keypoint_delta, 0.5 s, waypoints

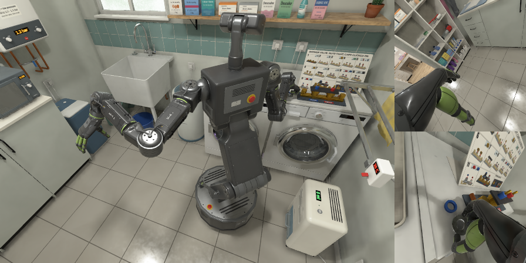R 664 838 1245, -1 100 0, 91 1 42, 30, tips 15 16 110, 16 77 110, 6 44 65, -10 42 57, -22 41 52. L -511 617 613, 1 100 1, 80 -1 60, 96, tips 15 12 123, 21 -106 124, 4 -106 125, -13 -107 122, -28 -104 102. Base. Camera 1700, -4 68 73, 100 5 0

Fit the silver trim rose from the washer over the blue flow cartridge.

R513407499505500500496500499t500502500i500498499m500500500r500500500l501499500 L500500500500500500500500500 B500500500
